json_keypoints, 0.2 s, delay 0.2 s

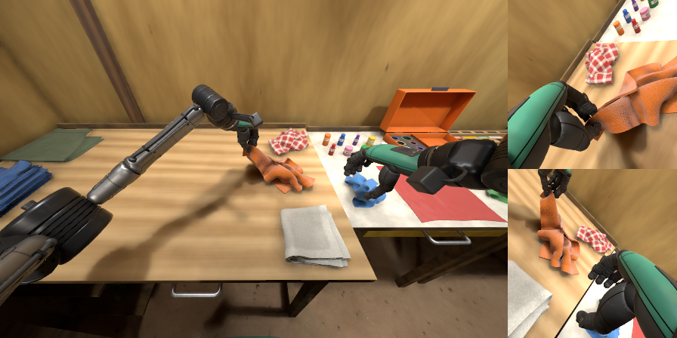R 442 -247 974, 20 6 -98, 93 29 21, 51, tips 14 14 124, 21 80 125, 4 80 125, -12 81 122, -28 83 109. L 621 17 946, 8 -4 -100, -85 52 -9, 1, tips 16 -44 122, 22 -59 125, 5 -60 125, -13 -54 122, -27 -56 109. Base. Head 0 32. Camera 165 0 1261, 75 0 -66, 0 -100 0
{"right": {"points": [418.7, -254.4, 1091.6, 409.0, -257.5, 966.8, 475.7, -236.7, 981.5], "thumb": [14.5, 13.6, 124.2], "index": [21.1, 80.0, 125.2], "middle": [3.9, 80.2, 125.4], "ring": [-12.5, 80.6, 121.6], "little": [-27.8, 82.7, 109.2]}, "left": {"points": [611.5, 22.1, 1065.1, 612.3, 22.5, 944.7, 629.9, 11.7, 946.6], "thumb": [16.3, -43.7, 121.8], "index": [21.7, -59.1, 124.9], "middle": [4.7, -59.7, 125.0], "ring": [-12.8, -54.3, 121.9], "little": [-27.4, -56.0, 109.2]}, "base": [0.0, 0.0, 0.000], "head": [0.001, 0.551]}

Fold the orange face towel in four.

{"right": {"points": [419.6, -250.1, 1090.6, 409.0, -253.2, 965.9, 476.2, -232.9, 980.2], "thumb": [14.7, 14.1, 124.2], "index": [21.1, 79.4, 125.2], "middle": [3.9, 79.7, 125.3], "ring": [-12.4, 80.3, 121.7], "little": [-27.8, 82.4, 109.1]}, "left": {"points": [608.7, 26.9, 1069.1, 610.2, 26.3, 948.7, 627.2, 15.9, 950.6], "thumb": [18.9, -69.0, 108.5], "index": [20.2, -41.7, 117.6], "middle": [4.9, -49.8, 120.8], "ring": [-12.7, -54.4, 121.8], "little": [-27.4, -55.9, 109.2]}, "base": [0.1, -0.2, 0.000], "head": [0.000, 0.553]}
